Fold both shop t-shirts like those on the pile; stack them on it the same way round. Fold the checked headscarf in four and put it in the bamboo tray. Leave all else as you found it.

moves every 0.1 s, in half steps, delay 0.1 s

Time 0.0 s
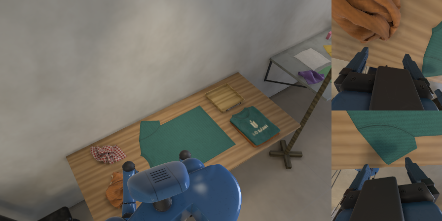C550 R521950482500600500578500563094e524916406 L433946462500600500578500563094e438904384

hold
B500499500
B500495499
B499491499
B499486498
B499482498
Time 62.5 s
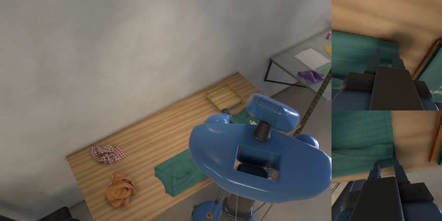C550 R634976541500600500585500552038e655908464 L605976589500600500585500552036e578898516

R502514498 L498512502
R502518498 L498516502
R502518498 L500518502
R502518498 L500518502
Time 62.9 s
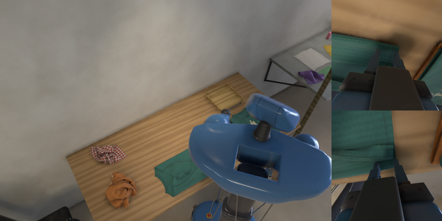C550 R634979541500600500585500552038e655908465 L605979590500600500585500552036e578897518

R504518498 L498518502
R502516498500500500497 L498516502
R502510498500500500509 L500512502
R500506498
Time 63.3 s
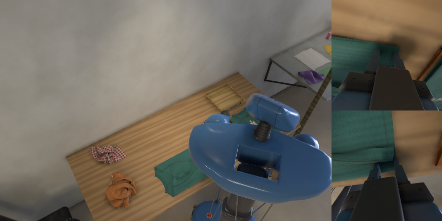C550 R635983540500600500585500552039e655908465 L604983590500600500585500552036e579896520

L500506500
hold
hold
hold
hold
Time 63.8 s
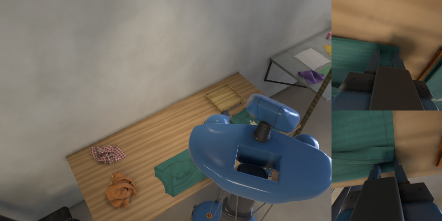C550 R635983540500600500585500552038e655908465 L605983591500600500585500552036e579895521

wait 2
R500504498500500500493 L498506498500500500495
R498504496500500500490 L496506496500500500490
R496504496498500500490 L494506497
R494504497 L491506495498500500490
R494504497500500500490 L493506495498500500491
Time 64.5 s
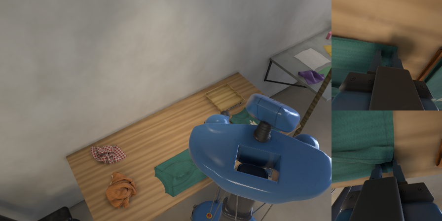C550 R634983540500600500585500552028e655908464 L604983590500600501585500552027e578896520

R493504495500500500490 L493506495498500500490
R495504494500500500494 L493506495500500500494
R496504496500500500491 L493506495500500502492
R496504496 L493506493
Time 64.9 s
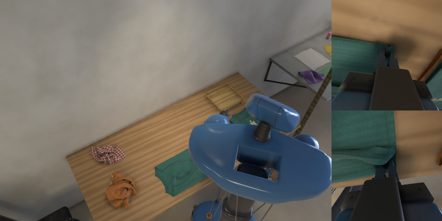C550 R633983539500600501586500552012e655908464 L603983590500600501585499552013e578897519

R494504497498500500495 L493506493498500500495
R494504497 L493506495498500500495
R496504496 L493506495
L493506495
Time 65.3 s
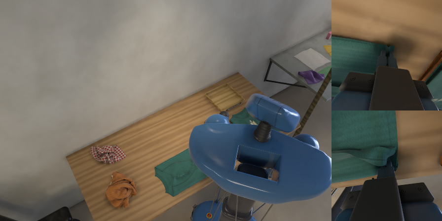C550 R632983539500600500586500552003e654908464 L602983589500600501585500552008e577898518

hold
hold
hold
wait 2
R496492496500500500500 L496496496
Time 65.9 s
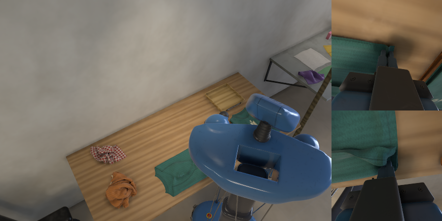C550 R632983539500600500586500552003e654908464 L601983589500600501585500552008e577898517

R493480495 L493484495
R491470493502500500500 L491472493500500502500
R489462493502500502500 L489462493502500502500
R487456491502500502500 L487456491
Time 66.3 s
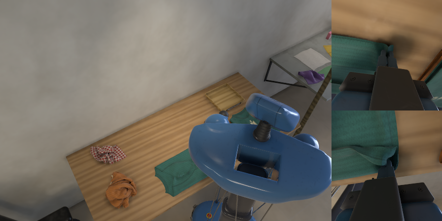C550 R631980538500600501586500552003e655909462 L600980588499600500585500552008e576900515

R485450489502500502500 L483450490502500502500
R481446488502500502500 L477446486502500504500
R477442486502500502500 L474440484
R472440483502500502500 L472440481504500502500
